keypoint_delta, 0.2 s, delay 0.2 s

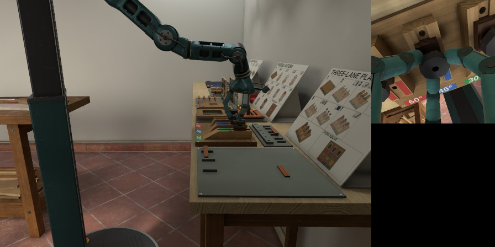R 200 245 996, -18 97 -16, -74 -24 -63, 31, tips 0 -23 152, 21 12 153, -20 12 152. Base. Camera 321, 0 26 96, 100 1 0

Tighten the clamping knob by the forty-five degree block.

R502500497488497492507504515t500514494i479490490m520489489 B500500500
